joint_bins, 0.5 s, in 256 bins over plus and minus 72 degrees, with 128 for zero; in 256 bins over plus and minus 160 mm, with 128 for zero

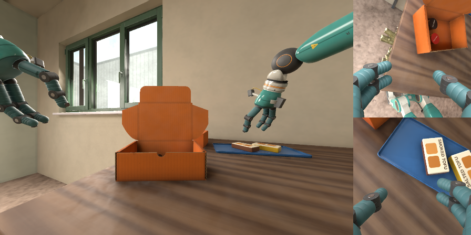R joints 140 83 -115 96 -82 50 -74, 645 -304 123, 47 11 -88, 38 -92 9, 73, tips 0 -45 145, 12 45 147, -12 44 147. L joints 88 119 -52 124 -49 55 -68, 439 281 177, 29 -50 -82, -15 -87 47, 60, tips 0 40 145, 12 -38 147, -12 -38 146. Torso joints 366. Base. Head 0 0. Camera 183 0 161, 100 0 0, 0 -100 0

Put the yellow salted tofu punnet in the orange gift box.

101 120 148 76 167 128 52 148 128 128 128 128 128 128 128 128 128 128 128 128 128 128 128 128 123 128 128 128 128 128 128 128 128 128 128 128 128 128 128 128
